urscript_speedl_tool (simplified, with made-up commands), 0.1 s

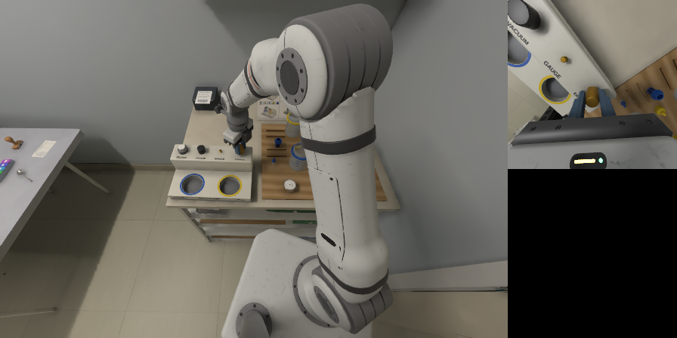R -51 580 463, 1 100 -1, 57 0 82, 25. Base. Head 20 57. Camera 718, 0 84 54, 100 0 0

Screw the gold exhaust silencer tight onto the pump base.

speedl(in_tool([-0.001, -0.002, 0.003, 0.02, 0.01, 2.06]), a=5)
rq_move(255)
set_base([0.000, 0.000, 0.00])
set_head([0.00, 0.00])
